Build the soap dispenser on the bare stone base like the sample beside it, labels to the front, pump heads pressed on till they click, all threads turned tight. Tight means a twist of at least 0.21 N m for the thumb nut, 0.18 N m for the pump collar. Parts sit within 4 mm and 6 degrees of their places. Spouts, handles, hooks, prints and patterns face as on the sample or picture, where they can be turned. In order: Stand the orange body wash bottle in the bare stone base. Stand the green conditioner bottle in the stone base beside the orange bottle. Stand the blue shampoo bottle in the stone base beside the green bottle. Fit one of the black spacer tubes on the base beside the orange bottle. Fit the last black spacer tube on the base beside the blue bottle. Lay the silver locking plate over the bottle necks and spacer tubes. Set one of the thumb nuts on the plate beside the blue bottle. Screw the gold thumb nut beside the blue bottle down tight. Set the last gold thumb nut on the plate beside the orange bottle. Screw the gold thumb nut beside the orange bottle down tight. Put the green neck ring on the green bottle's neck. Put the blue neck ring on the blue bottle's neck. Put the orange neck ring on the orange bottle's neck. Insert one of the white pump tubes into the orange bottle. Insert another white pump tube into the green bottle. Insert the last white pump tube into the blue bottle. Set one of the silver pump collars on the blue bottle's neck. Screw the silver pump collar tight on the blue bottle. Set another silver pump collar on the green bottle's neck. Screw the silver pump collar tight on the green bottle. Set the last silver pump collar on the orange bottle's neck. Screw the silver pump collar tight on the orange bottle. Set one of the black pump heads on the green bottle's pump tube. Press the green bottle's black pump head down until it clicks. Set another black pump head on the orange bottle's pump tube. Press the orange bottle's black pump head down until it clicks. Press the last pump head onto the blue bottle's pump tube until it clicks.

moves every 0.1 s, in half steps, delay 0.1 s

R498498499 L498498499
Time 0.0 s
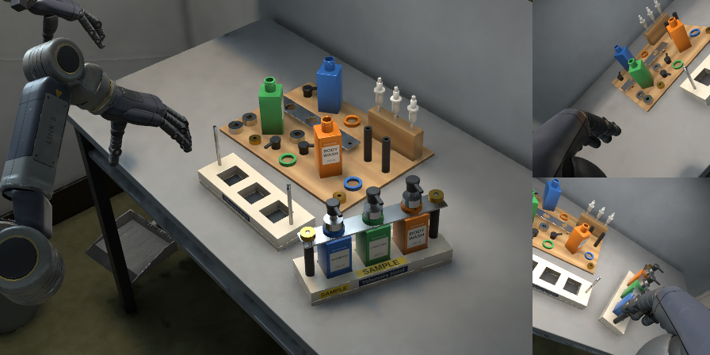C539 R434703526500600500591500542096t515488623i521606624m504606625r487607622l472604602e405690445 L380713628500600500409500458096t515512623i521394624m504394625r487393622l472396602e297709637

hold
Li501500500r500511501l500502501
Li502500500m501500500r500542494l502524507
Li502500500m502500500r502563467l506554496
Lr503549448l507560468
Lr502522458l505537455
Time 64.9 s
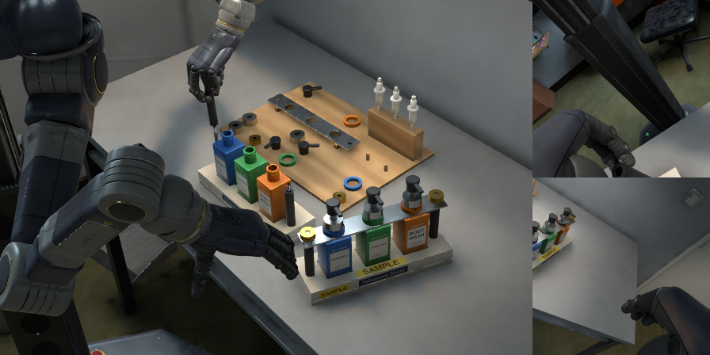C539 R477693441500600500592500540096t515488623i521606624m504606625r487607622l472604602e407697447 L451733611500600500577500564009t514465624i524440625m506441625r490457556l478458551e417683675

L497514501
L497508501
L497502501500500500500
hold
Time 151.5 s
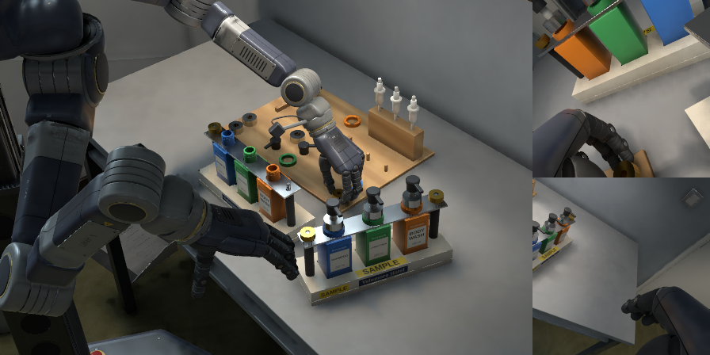C539 R477693441500600500592500540096t515488623i521606624m504606625r487607622l472604602e406697447 L515778584500600501429499571020t515471624i523436625m507436625r490460563l479460557e442696648

L492404497498494499500t502483495l500500498e504454539
L482402490501480503500i499510497r500500497l500500498e491476530
L475410480502464501500e485498519
L466430472500450500500m500509496r500499497l500499498
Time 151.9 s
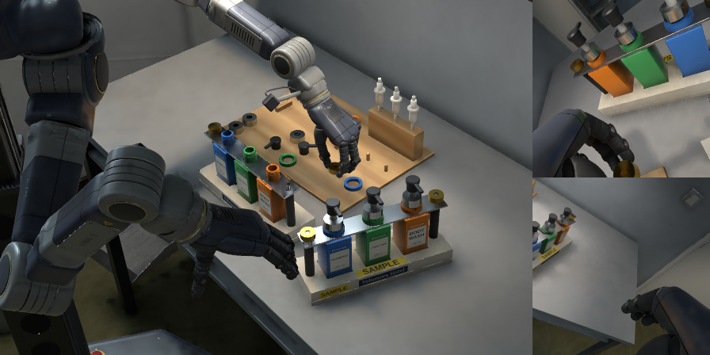C539 R477693441500600500592500540096t515488623i521606624m504606625r487607622l472604602e406697447 L513760583500600501422499563019t516471624i524436625m506437626r490460560l479460554e441690654

L462448467500442500500
L462466464500438500500t501483495i498509497r500499498l500499498
L463476465500438500500
L461480465500438500500r500499498l500499498e515532443
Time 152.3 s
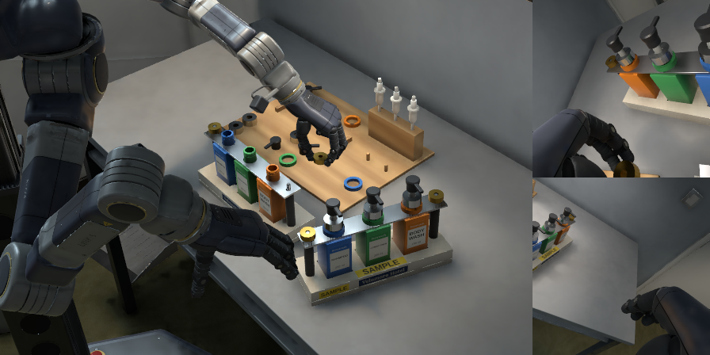C539 R477693441500600500592500540096t515488623i521606624m504606625r487607622l472604602e406697447 L505750575500600500403500524019t516471624i524437625m506437625r490459558l478459552e439696651

L459482464500438500500e523524436
L459484464500440500500e525520425
L459484464502440501500e529512420
L459486464502440501500e533502418
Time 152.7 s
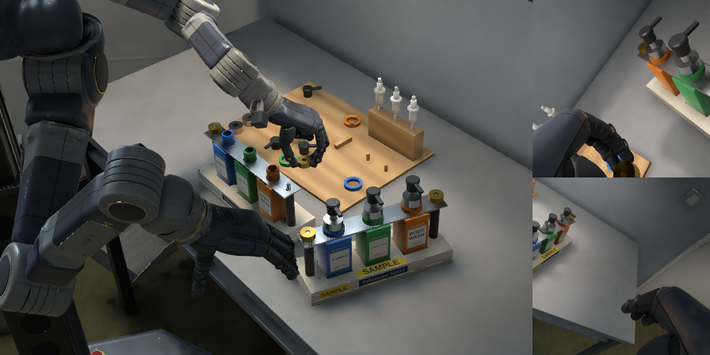C539 R477693441500600500592500540096t515488623i521606624m504606625r487607622l472604602e407697447 L497746567500600500403500478019t516471624i524437625m506437625r490458556l478458551e443702637

L460490467500442500500e527502419
L472508478500458500500
L484524489502478501500
L492520497
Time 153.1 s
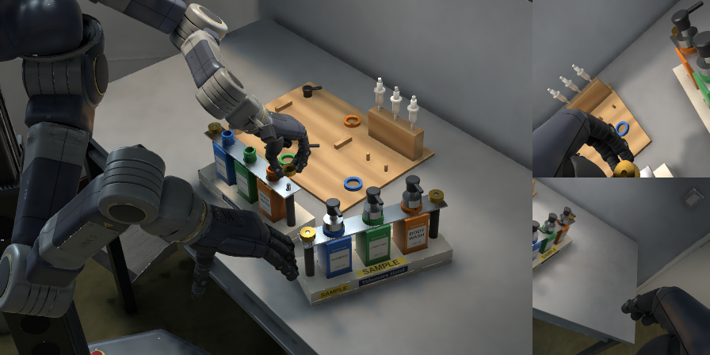C539 R477693441500600500592500540096t515488623i521606624m504606625r487607622l472604602e407698447 L490747561500600501418500443019t516471624i524437625m506437625r490458556l478458551e447704620

L496506502499498502500
hold
hold
L496504499
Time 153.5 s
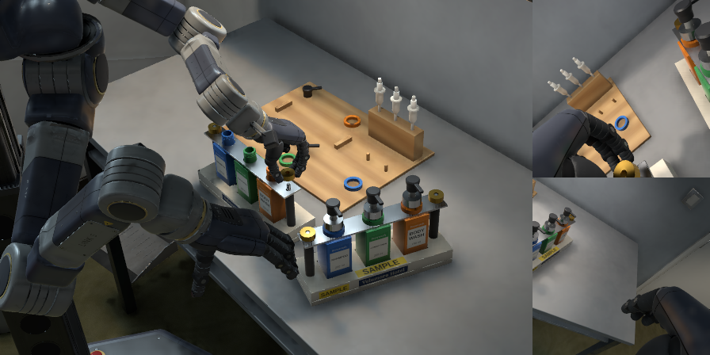C539 R477693441500600500592500540096t515488623i521606624m504606625r487607622l472604602e407698447 L490748561499600500418499442019t516471624i524437625m506437625r490458556l478458551e447705620

L497508498
L497514501
L497516501t500483495r500499500
L496518502
